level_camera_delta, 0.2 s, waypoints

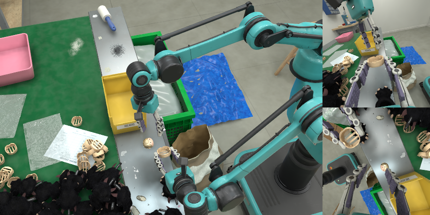R -50 986 717, 12 98 -13, -90 17 40, 58. L 1 990 608, -33 34 88, 93 -1 36, 45. Camera 1132, -1 77 64, 100 1 0

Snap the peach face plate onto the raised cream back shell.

R490519520503477507500 L500500500500500500490
